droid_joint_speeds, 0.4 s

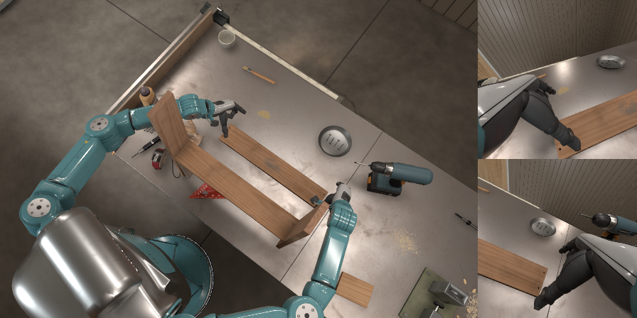R joints 86 50 -86 65 -95 49 -151, 642 -357 115, -4 27 -96, 99 -14 -8, 72, tips 15 -12 123, 16 106 124, 6 44 74. L joints 75 21 -71 63 63 -47 54, 666 66 103, -3 -50 -86, -100 -4 6, 72, tips 15 12 123, 16 -105 124, 6 -44 75. Torso joints 342. Camera 256 -249 1331, 24 17 -96, 60 -80 1

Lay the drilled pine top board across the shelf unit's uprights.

[0.00, 0.10, 0.14, 0.18, -0.12, 0.07, 0.09, 0.26, 0.000, 0.000, 0.000, 0.000, 0.000, 0.000, 0.000, 0.000, 0.000, -0.06, 0.04, 0.22, 0.20, -0.19, -0.16, 0.06, 0.25, 0.000, 0.000, 0.000, 0.000, 0.000, 0.000, 0.000, 0.000, 0.000, -0.088]
